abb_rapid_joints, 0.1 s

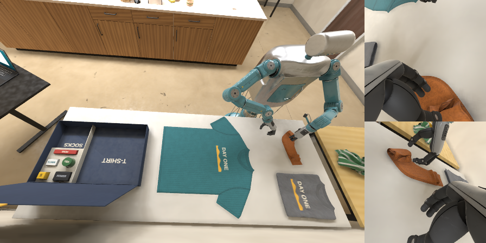R joints 70 63 -96 133 38 -46 38, 356 -160 97, 0 0 -100, 68 73 0, 49, tips 15 15 124, 21 79 125, 4 78 125. L joints 52 24 -63 102 50 -90 9, 407 80 77, -24 34 -91, -52 74 42, 40, tips 15 -19 124, 21 -74 125, 4 -74 125. Torso joints 343. Base. Camera 755 -926 1049, -48 11 -87, 11 99 6
T_ROB_R: MoveAbsJ [69.6,63.2,-96.5,133.2,38.2,-45.6,38.2], vmax, fine, tool0;
T_ROB_R: g_MoveTo 48.5;
T_ROB_R: Set_thumb [15.4,15.0,124.2];
T_ROB_R: Set_index [21.1,78.5,125.0];
T_ROB_R: Set_middle [4.2,78.5,125.3];
T_ROB_L: MoveAbsJ [52.4,23.9,-63.1,102.4,50.3,-90.3,9.5], vmax, fine, tool0;
T_ROB_L: g_MoveTo 40.0;
T_ROB_L: Set_thumb [15.2,-19.2,124.4];
T_ROB_L: Set_index [20.9,-74.2,125.2];
T_ROB_L: Set_middle [4.2,-74.3,125.1];
Set_torso [343.1];
Set_base [0.0,0.0,0.0];

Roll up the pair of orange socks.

T_ROB_R: MoveAbsJ [69.7,63.2,-96.5,133.2,38.2,-45.7,38.2], vmax, fine, tool0;
T_ROB_R: Set_thumb [15.3,15.2,124.2];
T_ROB_R: Set_index [21.2,79.2,125.0];
T_ROB_R: Set_middle [4.4,79.0,125.8];
T_ROB_L: MoveAbsJ [48.0,30.1,-60.5,109.5,49.2,-83.6,8.9], vmax, fine, tool0;
T_ROB_L: Set_thumb [15.4,-19.0,124.5];
T_ROB_L: Set_middle [4.3,-74.4,125.1];
Set_base [-0.1,-0.1,0.0];
